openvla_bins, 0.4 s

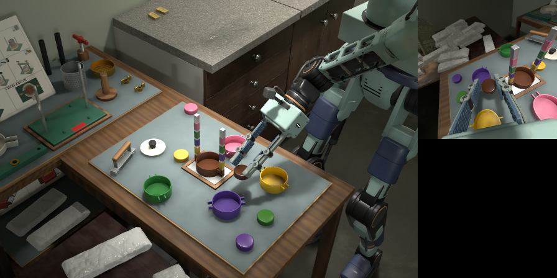R 87 59 1231, -64 77 7, -57 -53 62, 38. Base. Camera 955, 0 -76 -65

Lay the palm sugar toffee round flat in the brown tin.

123 79 175 128 108 109 67 128 128 128
